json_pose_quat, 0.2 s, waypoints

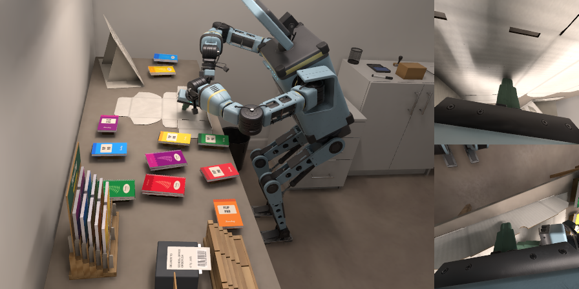R 485 -19 66, 4 41 -91, 5 91 41, 0. L 596 22 18, 17 -58 -79, 97 -2 22, 0. Base. Camera 807 1685 882, -19 -82 -53, -98 17 10
{"right": {"position": [0.485, -0.019, 0.066], "rotation": [0.016, 0.029, 0.977, 0.210], "gripper": 0.000}, "left": {"position": [0.596, 0.022, 0.018], "rotation": [0.288, 0.699, 0.639, -0.140], "gripper": 0.000}, "base": [0.000, 0.000, 0.000]}

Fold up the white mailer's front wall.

{"right": {"position": [0.505, -0.021, 0.051], "rotation": [0.006, 0.028, 0.976, 0.215]}, "left": {"position": [0.595, 0.022, 0.004], "rotation": [0.276, 0.701, 0.642, -0.142]}}
